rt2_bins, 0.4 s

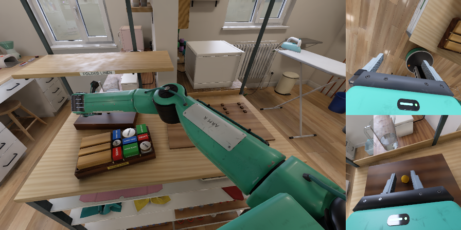R 845 61 90, 73 -28 -63, -36 -93 -1, 41. L 513 439 267, 0 0 -100, 0 -100 0, 110. Base. Head -23 39. Camera 135 -30 540, 71 -30 -63, -38 -92 0

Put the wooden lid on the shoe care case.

0 129 127 113 138 153 128 159 128 128 128 128 128 128 0 128 128 128 128 128
